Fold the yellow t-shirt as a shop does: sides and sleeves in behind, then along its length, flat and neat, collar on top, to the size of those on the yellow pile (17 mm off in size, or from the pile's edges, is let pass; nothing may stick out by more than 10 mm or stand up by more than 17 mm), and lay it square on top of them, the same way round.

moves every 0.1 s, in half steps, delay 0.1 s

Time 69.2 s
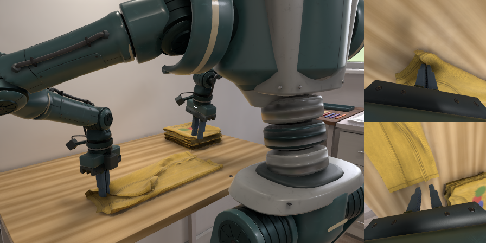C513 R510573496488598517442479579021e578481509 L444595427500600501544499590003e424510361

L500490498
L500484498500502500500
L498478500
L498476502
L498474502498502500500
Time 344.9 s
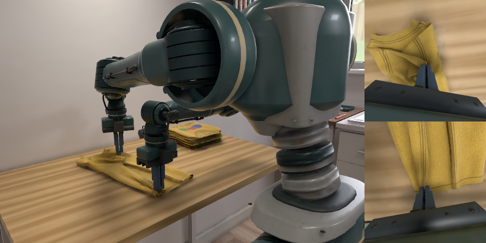C513 R481592432500600501568499573003e537540482 L440589497500600500594500533003e456513427

L498488502
L499482504498502500500
L497478505498504500500e507486507
L497482507500504500500e507482507
L495488507500504500500e509492506
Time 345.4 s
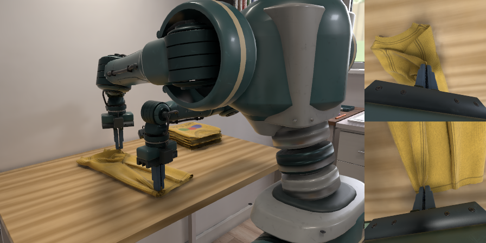C513 R481592432500600501568499573003e537540482 L439585498500600499595500531003e457510428

L499494508500506500500e514502510
L499498508500508500500
L499502508500508500500
L501506508500506500500
L501506508500506500500
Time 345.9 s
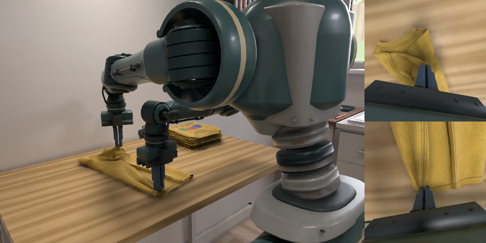C513 R481592432500600501568499573003e537539482 L439585500500600499597500526003e462512431

L501504506
L501502504
L500500502500502502500
hold
L498500500500500500500
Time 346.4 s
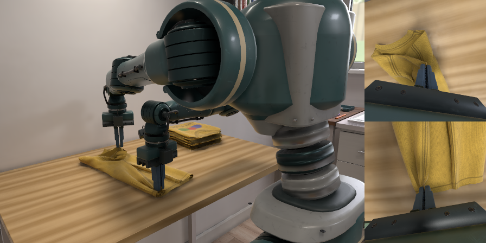C513 R481592432500600501568499573003e537539482 L439585501499600500597501523003e464513432

hold
hold
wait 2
L498496498500498500500
L497490494500496500500
L494482489500492500500
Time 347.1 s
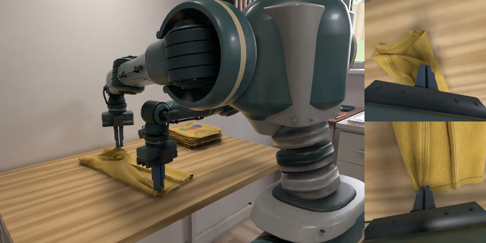C513 R481592432500600501568499573003e537539482 L439585501500600499597500525003e463512432

L493478485502490500500
L490474481502488500500
L488470478500486500500
L485468472500484498500
L482468471500482498500
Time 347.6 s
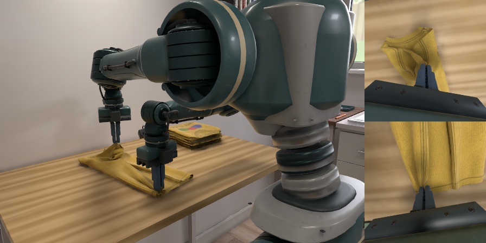C513 R481592432500600501568499573003e537539482 L437578496499600500594501535003e451506424

L477470466500482500500
L475470462500484500500e460470459
L474470458500486500500e464468458
L474472460500486500500
L480480467500484498500
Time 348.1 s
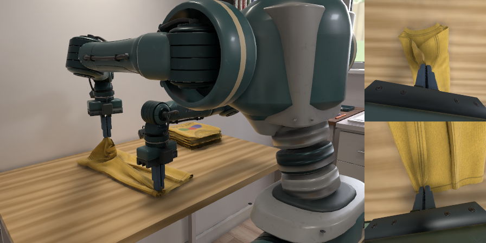C513 R481592432500600501568499573003e537540482 L431570487500600500588500548003e442498413

L486488478500486498500
L497500496500496500500
L510512512498504500500
L523526526498510500500
L531534533500510500500
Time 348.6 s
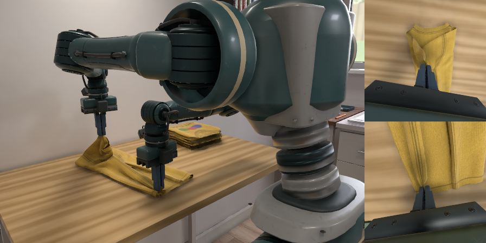C513 R481592432500600501568499573003e537540482 L430570485500600500585500552003e442499414

L531538533500510502500
L526538530500508502500
L521538525500508500500
L516538519502508500500
L513538516502508500500
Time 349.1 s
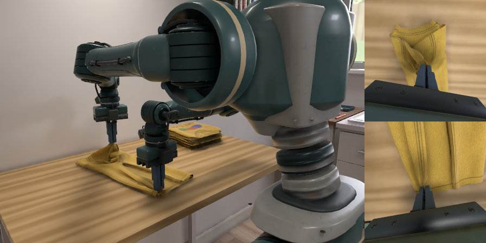C513 R481592432500600501568499573003e537540482 L436579493500600500589500545003e449506421

L512536512500506500500
L510532508500504500500
L507526507500504500500
L503520506
L503514504500502500500
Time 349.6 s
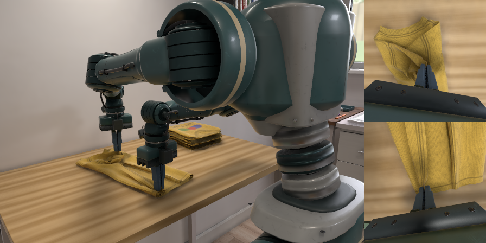C513 R481592432500600501568499573003e537540482 L439588495500600500591500541003e453512424

L500508502
hold
L500500500
hold
hold
hold
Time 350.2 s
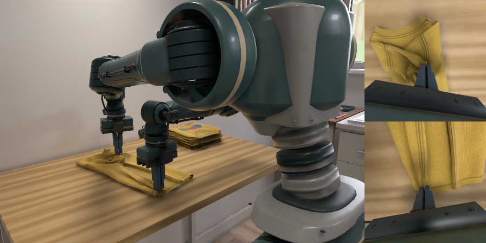C513 R481592432500600501568499573003e537540482 L439589495500600500592500540003e453512425

L500502502500500500528
L503504506
L505504507
L507500507
L507496507
L507492507
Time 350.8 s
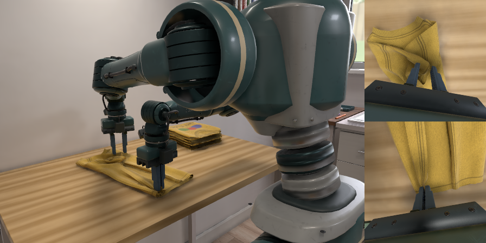C513 R481592432500600501568499573003e537540482 L440590497500600500592500540031e455513426

L505486503
L502482500
L500476498e491478496
L500472498
L499470496
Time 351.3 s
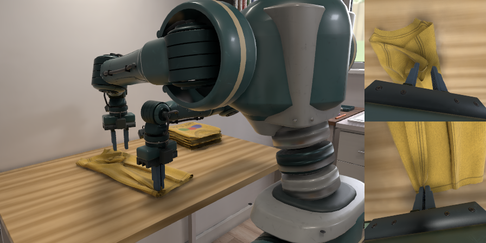C513 R481592432500600501568499573003e537539482 L441585497500600500592500540031e454509426

L501470492
L498468488
L495468487
L495474485
L494482487
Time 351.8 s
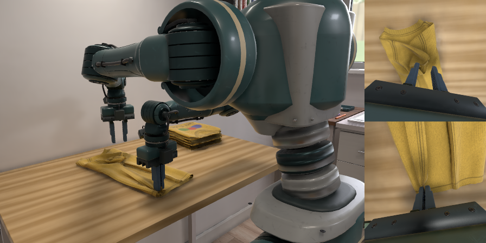C513 R481592432500600501568499573003e537539482 L441577495500600500592500540031e449504421

L497490492
hold
hold
hold
L500502498500496500497
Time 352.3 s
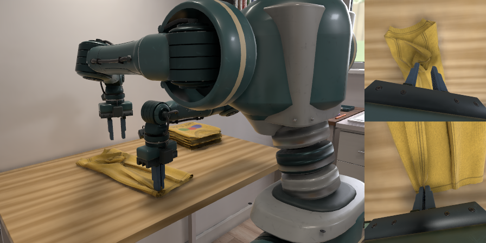C513 R481592432500600501568499573003e537539482 L440575493500600500592500540031e448503420

L499504496500490500500
L499508494500482500500
L501510494500476500500
L501512492500470500500e495498497
L500512490500468500500e495492493
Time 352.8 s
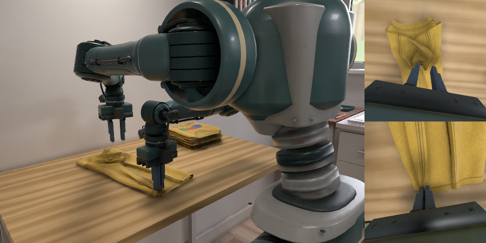C513 R481592432500600501568499573003e537540482 L440577492500600500583500555028e447503419

L500510490500468500500e492498491
L502510491500466500500e495502493
L502512491500466500500
L500510490502468500500
L500516488500468500500
